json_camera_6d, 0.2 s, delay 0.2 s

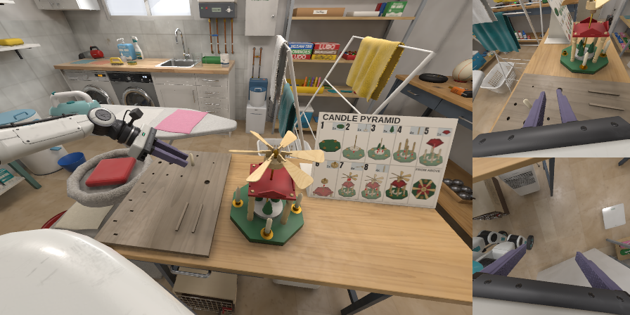R 471 416 87, 0 78 63, 86 33 -40, 128. L -189 9 620, 74 42 53, 19 62 -76, 28. Base. Head 31 39. Camera 511, 0 -78 -63
{"right": {"position": [0.471, 0.416, 0.087], "rotation": [0.513, -0.541, 0.667, 0.859, 0.325, -0.396], "gripper": 0.128}, "left": {"position": [-0.189, 0.009, 0.620], "rotation": [0.646, -0.665, -0.374, 0.191, 0.616, -0.764], "gripper": 0.028}, "base": [0.000, 0.000, 0.000], "head": [0.547, 0.680]}

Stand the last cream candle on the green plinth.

{"right": {"position": [0.471, 0.416, 0.087], "rotation": [0.512, -0.541, 0.667, 0.859, 0.325, -0.396], "gripper": 0.128}, "left": {"position": [-0.223, -0.012, 0.691], "rotation": [0.584, -0.743, -0.327, 0.340, 0.590, -0.732], "gripper": 0.028}, "base": [0.000, 0.000, 0.000], "head": [0.545, 0.680]}
